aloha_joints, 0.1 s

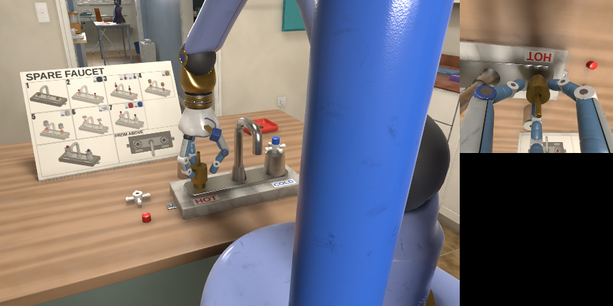R joints 4 34 15 106 -12 40 -48, 517 62 929, 3 2 -100, 43 90 3, 45, tips 0 -31 146, 26 16 146, -26 16 147. Torso joints 580. Base. Camera -179 263 1290, 85 -34 -41, -37 -93 -1
[0.076, 0.595, 0.259, 1.850, -0.203, 0.691, -0.833, 0.32, 0.000, -0.031, 0.146, 0.026, 0.016, 0.146, -0.026, 0.016, 0.147, 0.580, 0.000, 0.000, 0.000]

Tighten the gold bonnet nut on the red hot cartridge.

[0.178, 0.619, 0.386, 1.838, -0.302, 0.720, -1.240, 0.32, 0.000, -0.030, 0.146, 0.026, 0.016, 0.146, -0.026, 0.015, 0.147, 0.580, 0.000, 0.000, 0.000]
